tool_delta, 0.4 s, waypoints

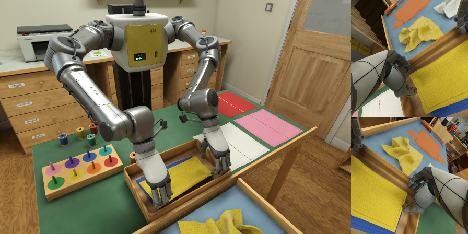R -37 534 402, -7 99 11, 53 13 -84, 56, tips 13 15 134, 25 87 136, 6 86 135, -11 87 131. L 140 534 516, -7 99 11, -53 -14 83, 55, tips 13 -15 134, 25 -87 135, 6 -87 135, -11 -87 131. Base. Camera 1360, 2 55 84, 100 -4 0

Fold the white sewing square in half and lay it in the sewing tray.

R499495458489500500501t500500500i500500500m500500500r500500500 L500506458511500500501t500500500i500500500m500501500r500500500 B500500500
